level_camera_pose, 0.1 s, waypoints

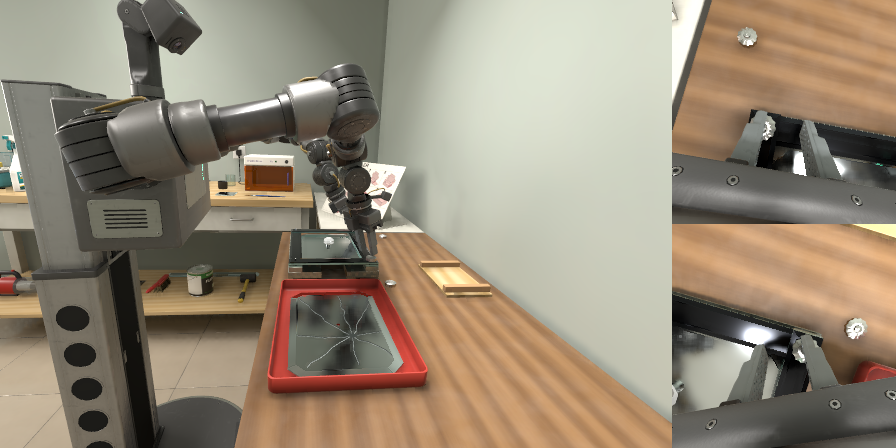R 102 293 847, 25 96 14, 58 -3 -81, 37. L 78 292 1101, 53 85 7, 10 3 -99, 37. Base. Camera 366, 1 26 97, 100 -4 0
R526573462525596514558497419037 L520573525553585507510503401037 B500500500

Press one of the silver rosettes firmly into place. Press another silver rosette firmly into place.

R526571462521597515557500418054 L520571525550586505510500400054 B499500501
